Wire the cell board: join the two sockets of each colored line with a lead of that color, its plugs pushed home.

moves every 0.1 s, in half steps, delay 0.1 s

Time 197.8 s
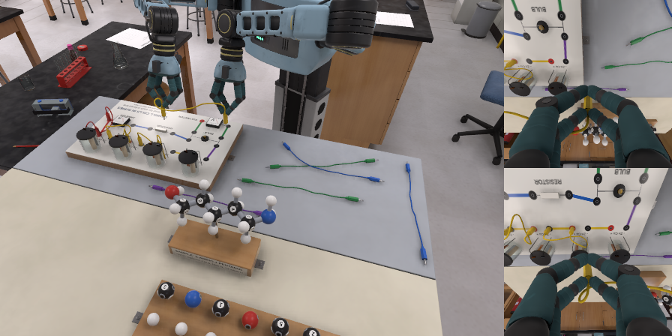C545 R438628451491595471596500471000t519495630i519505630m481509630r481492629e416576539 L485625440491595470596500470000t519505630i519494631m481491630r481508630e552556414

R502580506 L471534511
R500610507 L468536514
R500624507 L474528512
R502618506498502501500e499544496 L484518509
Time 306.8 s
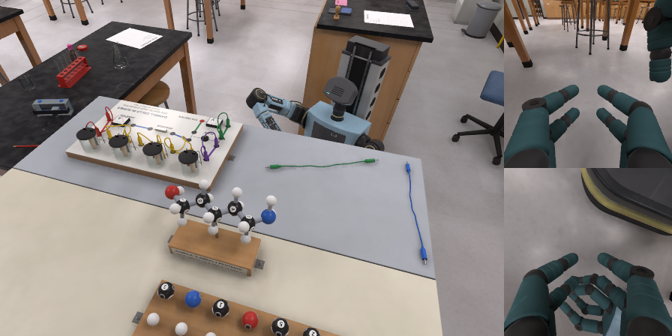C545 R549820562502600505593500464025t519480631i519520631m481520631r481479631e511729617 L532834545421531553556500583024t519520631i519480631m481480631r481520631e652822521

hold
R500506500
hold
R501502502
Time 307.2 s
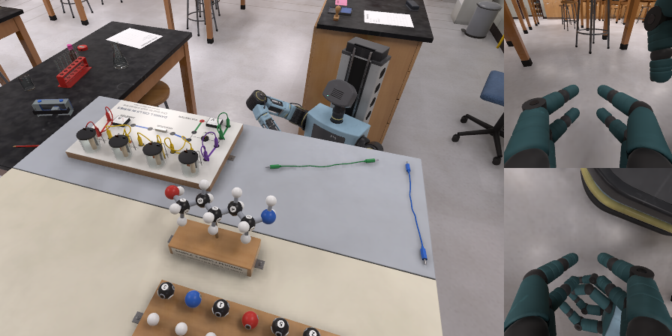C545 R549822562502600505593500464025t519480631i519520631m481520631r481479631e511733617 L532836545421531553556500583024t519520631i519480631m481480631r481520631e652825521

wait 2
L510504490500496500500
L519508476500490500500
L537516453500478500500
L552522429500468500500
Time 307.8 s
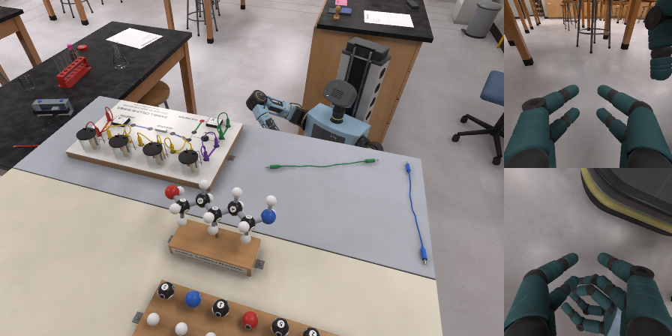C545 R549822562502600505593500464025t519480631i519520631m481520631r481479631e511733617 L533836544421531552555500584024t519520631i519480631m481480631r481520631e653826521

L565528413500462500500
L572530402500458500500e598500515
L577532399500454500500
L577534396498454501500
